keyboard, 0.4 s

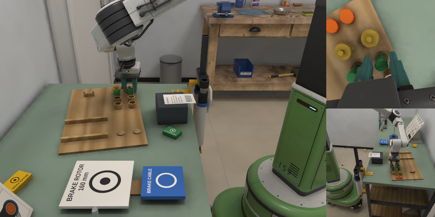R -136 509 1065, 2 97 23, 100 0 -8, 32. Base. Camera 558, 0 49 87, 100 0 0

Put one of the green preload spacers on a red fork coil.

> x21
